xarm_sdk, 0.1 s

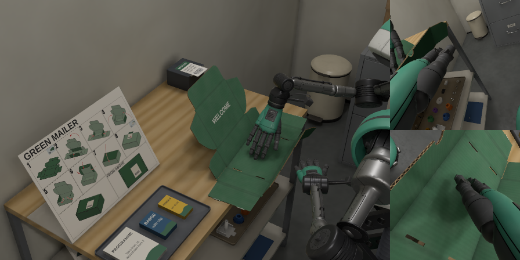R 482 -76 817, 14 -26 -96, -5 96 -27, 30, tips 55 104 74, 26 143 97, 5 154 101, -17 145 97, -40 123 85. L 252 64 800, -2 -29 -96, -50 83 -24, 29, tips 56 -104 74, 26 -143 97, 4 -153 102, -18 -145 97, -39 -121 88. Base. Camera -70 1288 1954, 43 -67 -60, -85 -53 -1
right.set_servo_cartesian([482.5, -76.1, 817.3, -164.3, 6.9, -175.2])
right.set_gripper_position(266)
right.move_thumb(55.3, 103.7, 74.4)
right.move_index(26.3, 143.5, 96.9)
right.move_middle(4.7, 154.0, 101.0)
right.move_ring(-17.2, 145.3, 97.5)
right.move_little(-40.1, 123.3, 84.7)
left.set_servo_cartesian([252.1, 64.0, 799.7, -165.8, -9.2, -151.3])
left.set_gripper_position(259)
left.move_thumb(55.7, -104.0, 74.3)
left.move_index(26.4, -143.1, 97.1)
left.move_middle(4.2, -153.5, 102.3)
left.move_ring(-18.2, -144.9, 97.3)
left.move_little(-39.2, -120.5, 88.3)
base.move(0.0, 0.0, 0.0)

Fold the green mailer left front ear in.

right.set_servo_cartesian([481.7, -84.2, 804.6, -159.5, 5.5, -174.7])
right.set_gripper_position(135)
right.move_index(26.4, 143.5, 96.9)
right.move_middle(9.3, 127.2, 122.8)
right.move_little(-39.5, 122.6, 85.3)
left.set_servo_cartesian([255.7, 118.7, 815.3, -173.3, -9.5, -156.3])
left.set_gripper_position(257)
left.move_thumb(56.0, -103.7, 74.3)
left.move_index(26.6, -143.1, 96.2)
left.move_middle(4.8, -153.1, 102.4)
left.move_ring(-17.7, -144.9, 97.4)
left.move_little(-39.8, -122.4, 84.6)
